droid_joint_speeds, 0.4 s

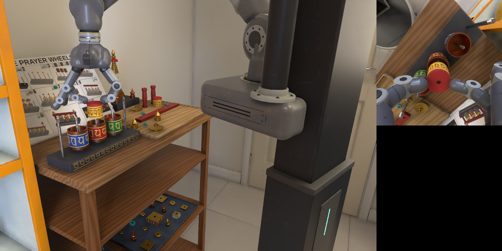R joints 7 41 61 111 -60 63 1, 444 332 163, 0 4 -100, 54 84 3, 35, tips 0 -31 158, 30 103 174, 0 27 161, -30 95 176. Torso joints 833. Base. Camera -381 669 396, 71 -62 -34, -65 -76 2

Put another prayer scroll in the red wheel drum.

[-0.12, 0.18, -0.17, 0.04, -0.18, -0.20, 0.22, 0.87, 0.000, 0.000, 0.000, 0.000, 0.000, 0.000, 0.000, 0.000, 0.000, 0.000, 0.000, 0.000, -0.001, 0.000, 0.000, 0.000]
